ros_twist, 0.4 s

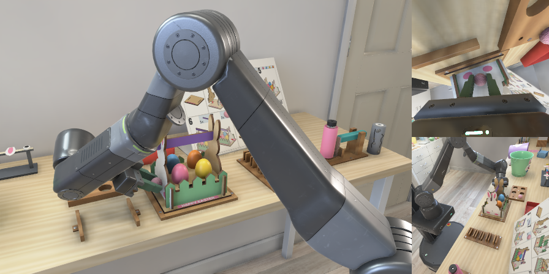R 538 226 831, 18 -76 -63, 96 0 27, 28. Base. Camera -161 417 1269, 83 -39 -40, -43 -90 1

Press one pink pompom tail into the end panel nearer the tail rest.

twist: {linear: {x: -0.001, y: 0.015, z: 0.001}, angular: {x: 0.00, y: 0.00, z: 0.00}}
gripper: {position: 0.000}
cmd_vel: {linear: {x: 0.000, y: 0.000}, angular: {z: 0.000}}
